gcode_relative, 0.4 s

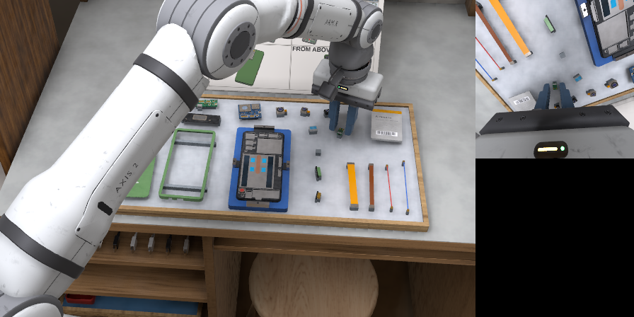R 654 -342 42, 0 0 -100, 25 97 0, 19. Base. Camera -281 -346 912, 68 14 -72, 19 -98 -1

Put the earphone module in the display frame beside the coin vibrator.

G91 G1 X0.3 Y0.0 Z-3.6
